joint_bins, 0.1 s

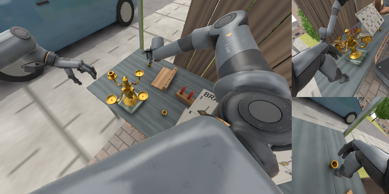R joints 84 60 -116 81 57 -29 79, 718 -317 69, 0 -1 -100, 98 -17 0, 46, tips 17 15 124, 26 78 125, 6 78 125, -13 40 66. L joints 74 63 -69 85 141 -72 -59, 553 129 205, -25 -19 -95, 0 98 -20, 67, tips 17 -5 124, 27 -88 125, 6 -88 125, -13 -41 67. Torso joints 601. Base. Head -23 59. Camera 112 -26 600, 47 -20 -86, -39 -92 0

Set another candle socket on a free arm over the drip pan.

124 126 129 125 123 129 131 123 128 128 128 128 128 128 128 128 128 128 128 128 128 128 128 128 128 128 128 179 128 128 128 128 128 128 128 128 128 128 128 128 128 128 128 128 128 128
